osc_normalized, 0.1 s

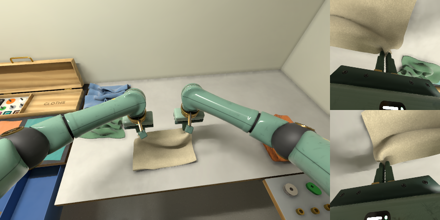R 504 -138 889, 10 0 -100, -1 100 0, 4. L 501 56 887, 9 0 -100, 0 100 0, 6. Base. Head -6 49. Camera 117 -8 1459, 66 -7 -75, -10 -100 0

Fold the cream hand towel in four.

[-0.052, 0.001, 0.065, 0.000, 0.000, 0.000, 0.97, -0.051, 0.000, 0.071, 0.000, 0.000, 0.000, 0.86, 0.000, 0.000, 0.000, 0.000, 0.000]
